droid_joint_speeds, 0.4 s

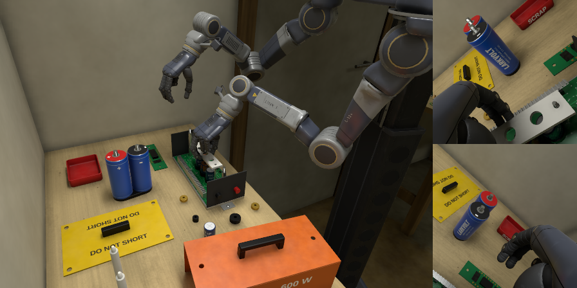R joints 40 50 -54 100 42 -87 8, 536 -162 253, 0 0 -100, 92 40 0, 40, tips 14 19 124, 24 74 125, 6 74 126, -10 40 66, -22 39 59. L joints -53 25 7 80 -36 -87 60, 461 -60 97, 0 0 -100, -95 -31 0, 30, tips 15 -23 124, 24 -68 126, 7 -69 125, -10 -40 60, -21 -40 54. Torso joints 688. Base. Camera 563 734 611, -15 -85 -51, -99 16 3

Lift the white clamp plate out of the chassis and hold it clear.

[0.00, 0.00, 0.00, 0.00, 0.00, 0.00, 0.00, 0.58, 0.000, 0.000, 0.000, 0.000, 0.000, 0.000, 0.000, 0.000, 0.000, 0.000, 0.000, 0.000, 0.000, 0.000, 0.000, -0.01, 0.06, 0.10, 0.36, -0.02, -0.29, -0.31, 0.84, 0.000, -0.003, -0.001, 0.000, 0.000, 0.000, 0.000, 0.000, 0.000, 0.000, -0.002, -0.004, -0.001, -0.001, -0.005, 0.000, 0.000, 0.000, 0.000]
